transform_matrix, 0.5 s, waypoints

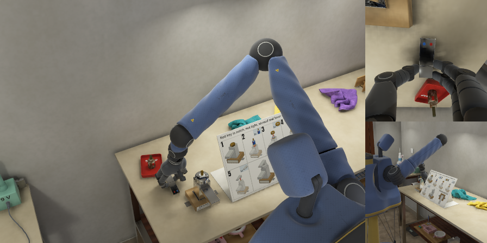R 683 52 30, 29 0 -96, 12 99 3, 27, tips 0 -26 177, 15 24 178, -15 24 179. Camera -303 623 1316, 64 -42 -64, -56 -83 -2
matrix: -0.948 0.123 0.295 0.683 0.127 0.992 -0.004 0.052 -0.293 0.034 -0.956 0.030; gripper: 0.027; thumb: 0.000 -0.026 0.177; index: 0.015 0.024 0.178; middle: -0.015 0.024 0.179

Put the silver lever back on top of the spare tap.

matrix: -0.946 0.132 0.295 0.683 0.136 0.991 -0.008 0.051 -0.293 0.032 -0.955 0.078; gripper: 0.010; thumb: 0.000 0.011 0.157; index: 0.015 -0.007 0.165; middle: -0.015 -0.006 0.165
